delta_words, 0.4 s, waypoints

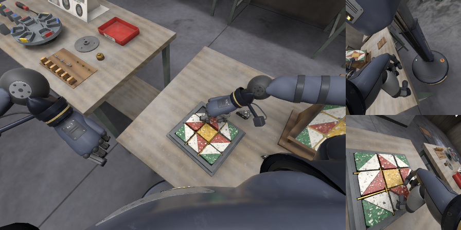R 159 578 285, 0 100 -1, -100 0 -2, 18, tips 17 24 107, 18 68 108, 6 45 62, -10 43 56, -22 42 51. L -215 444 122, 0 100 0, -79 0 62, 22, tips 16 -21 106, 17 -73 107, 6 -44 74, -10 -40 66, -21 -39 59. Base. Camera 612, 0 88 48, 100 0 0

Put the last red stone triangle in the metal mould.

R down 6 open 4t500497500i500503500m500499501r500500500l500500500 L right 0 close 1t500500500i500500500m500500500r500500500l500500500 B500500500
